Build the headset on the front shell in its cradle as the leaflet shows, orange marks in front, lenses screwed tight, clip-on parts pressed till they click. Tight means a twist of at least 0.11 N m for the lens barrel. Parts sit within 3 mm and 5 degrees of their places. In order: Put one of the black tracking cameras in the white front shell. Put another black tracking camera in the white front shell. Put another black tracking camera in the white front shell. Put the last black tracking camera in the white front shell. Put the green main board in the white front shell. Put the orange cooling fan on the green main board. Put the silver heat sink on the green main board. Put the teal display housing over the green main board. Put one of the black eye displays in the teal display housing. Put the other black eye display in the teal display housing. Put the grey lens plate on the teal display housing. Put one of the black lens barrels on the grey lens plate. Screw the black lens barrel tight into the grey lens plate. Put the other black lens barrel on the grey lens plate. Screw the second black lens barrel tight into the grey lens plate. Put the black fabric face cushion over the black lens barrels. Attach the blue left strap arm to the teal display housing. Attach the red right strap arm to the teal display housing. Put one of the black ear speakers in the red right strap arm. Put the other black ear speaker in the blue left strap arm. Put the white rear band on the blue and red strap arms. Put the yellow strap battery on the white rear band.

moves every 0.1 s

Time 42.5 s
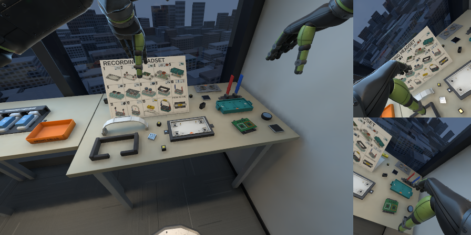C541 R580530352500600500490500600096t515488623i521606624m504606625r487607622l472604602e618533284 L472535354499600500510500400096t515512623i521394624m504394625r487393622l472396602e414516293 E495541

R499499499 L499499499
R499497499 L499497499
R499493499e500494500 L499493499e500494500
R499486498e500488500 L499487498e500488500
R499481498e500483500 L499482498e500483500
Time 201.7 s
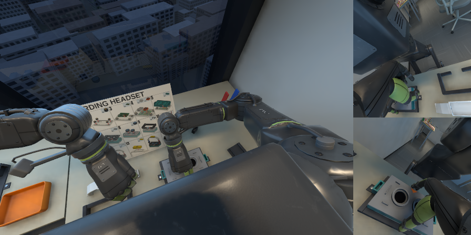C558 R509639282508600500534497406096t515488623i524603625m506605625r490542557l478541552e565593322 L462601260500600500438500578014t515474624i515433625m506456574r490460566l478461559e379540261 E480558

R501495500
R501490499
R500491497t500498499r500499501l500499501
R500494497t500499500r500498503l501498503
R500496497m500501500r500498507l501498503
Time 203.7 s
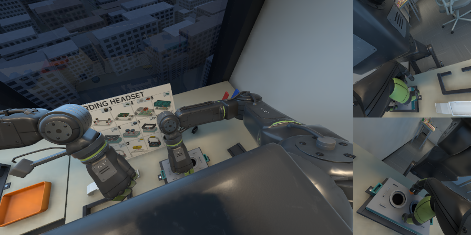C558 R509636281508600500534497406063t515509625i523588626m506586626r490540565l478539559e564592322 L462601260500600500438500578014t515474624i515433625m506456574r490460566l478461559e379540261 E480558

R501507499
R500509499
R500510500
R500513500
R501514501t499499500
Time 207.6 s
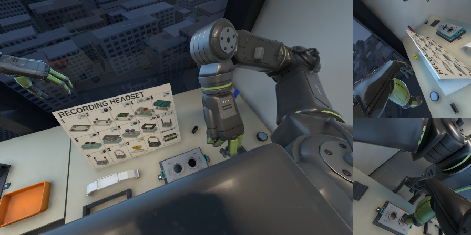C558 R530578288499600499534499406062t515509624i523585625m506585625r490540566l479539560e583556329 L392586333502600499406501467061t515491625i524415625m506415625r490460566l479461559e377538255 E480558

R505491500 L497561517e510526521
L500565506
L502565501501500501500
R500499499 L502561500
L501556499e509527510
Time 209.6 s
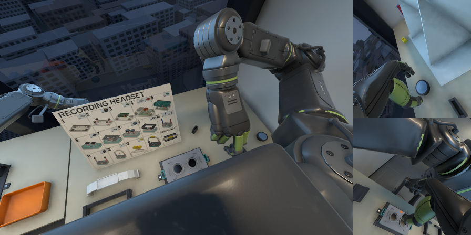C558 R531576288500600499534499406062t515509624i523585625m506585625r490540566l479539560e584555329 L392637337501600500406501467061t515491625i524415625m506415625r490460566l479461560e384563265 E480558

L503522498
L502526499500499501500
L502520498
L502509499t500496500i500505500m500505500
L500503499
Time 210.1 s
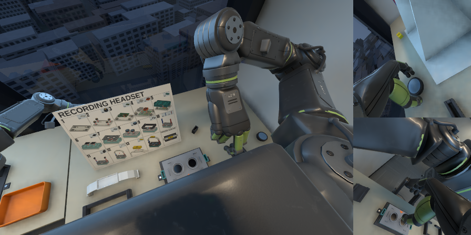C558 R531576288500600499534499406062t515509624i523585625m506585625r490540566l479539560e585555329 L393648337499600500406499466060t515491625i524416625m506416625r490460566l479461560e387569267 E480558

L501501499t500496500i500505500m500505500
L501500499t500496500i500505500m500505500
Lt500496500i500505500m500505500
Lt500496500i500505500m500505500
Lt500496500i500505500m500505500
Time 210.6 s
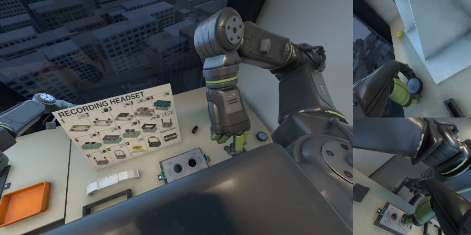C558 R531576288500600499534499406062t515509624i523585625m506585625r490540566l479539560e585555329 L393649337499600500406499466046t515485625i523424626m506423625r490460566l479461560e387570267 E480558

Lt500501500i500505500m501500500
Lt500496499i500501499m500501499r500500499
Lt500490499i500502499m500503499r500500497l501499498
hold
L500496498i499504500m500505499r500500497l501500497
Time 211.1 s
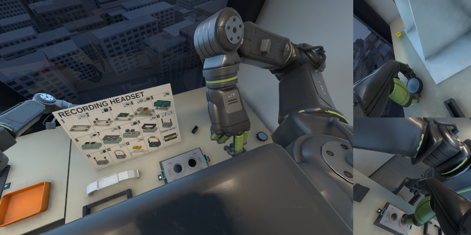C558 R531576288500600499534499406062t515509624i523585625m506585625r490540566l479539560e585555329 L393649337499600500406499466044t515484624i524425625m506425625r490460564l479460558e387570267 E480558

L497486494500498500500t501491499i499505500r500500497l500500498e491488493
L491475488500495500500r500500497l500500498
L480468474500489500500r500500497l500500498
L470466461500484500500
L464467454500481500500r500499497l501499498
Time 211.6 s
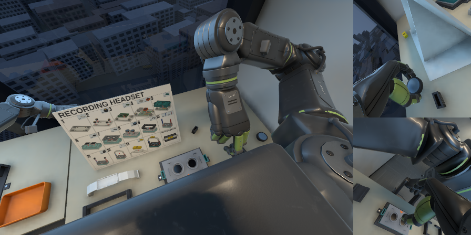C558 R531576288500600499534499406062t515509624i523585625m506585625r490540566l479539560e585555329 L384637326499600500412499452043t515484625i524425626m506425625r490460560l479460555e375560250 E480558

L464469453500480500500e479477439
L467473457500482500500r500499498l500499498e487480445
L471476462500484500500
R502500500 L478481470500487500500
L485486479500491500500r499499499l500499499
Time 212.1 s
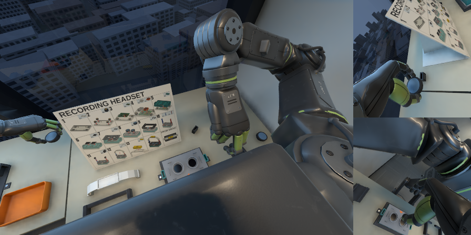C558 R531576288500600499534499406062t515509624i523585625m506585625r490540566l479539560e585555330 L367623305499600500432499426043t515484625i524425626m506425625r490459557l479459552e368551222 E480558

L493492489
L498497497500499500500
Lr500499499l500500499
hold
B499500500
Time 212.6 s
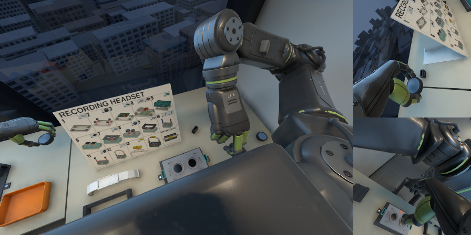C558 R531576288500600499534499406062t515509624i523585625m506585625r490540566l479539560e585555329 L365622303499600500435500424043t515484625i524425626m506425625r490458556l478458551e368550219 E480558

B493497500
B480492500
L503497497500500500500 B466486500
B455482499
B449480499
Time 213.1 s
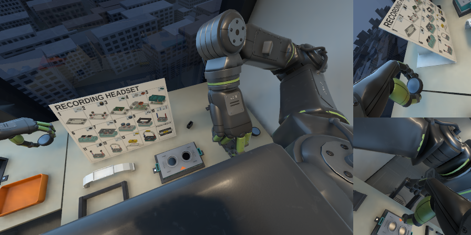C558 R532576287500600499534499406062t515508624i523585625m506585625r490540566l479539560e587555327 L366622301500600500435499424043t515484625i524425626m506425625r490457556l478458551e370550216 E480558

B446479499
B449479500
B456482500
B466487499
B478492499
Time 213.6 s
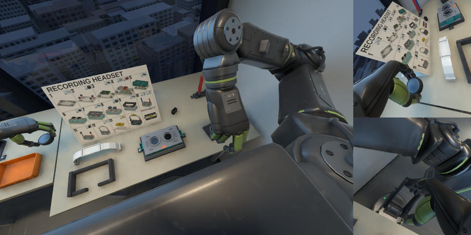C558 R531576289500600499534499406062t515508624i523585625m506585625r490540566l479539560e583555331 L364621303499600500435500424043t515484625i524425626m506425625r490457556l478458551e367551220 E480558

hold
hold
hold
hold
hold
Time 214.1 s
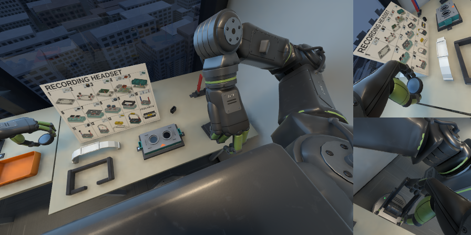C558 R531576288500600499534499406062t515508624i523585625m506585625r490540566l479539560e586555329 L365622303500600500435499424043t515484625i524425626m506425625r490457556l478458551e369550218 E480558

hold
hold
hold
hold
hold
